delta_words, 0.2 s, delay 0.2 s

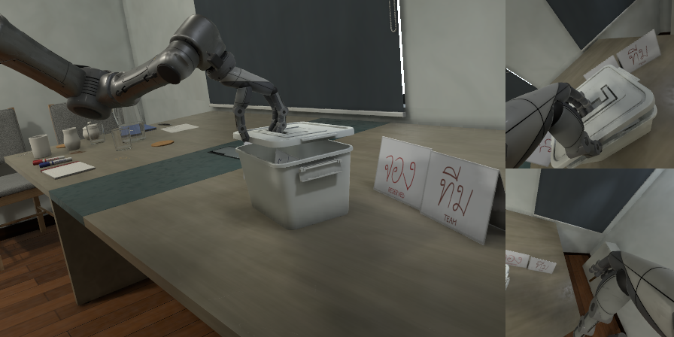R 17 -192 661, 0 100 0, 98 0 -18, 104, tips 9 -10 133, 25 112 135, 7 113 135, -11 113 131. L -4 184 1009, 0 100 0, -92 0 -39, 56, tips 12 -13 134, 25 -85 135, 6 -85 135, -11 -84 131. Camera 373, -3 25 97, 99 14 0

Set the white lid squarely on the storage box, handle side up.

R left 1 tipaway 0 L down 3 away 1 tipaway 0 close 15t501477497i499513498m500506499r500502501
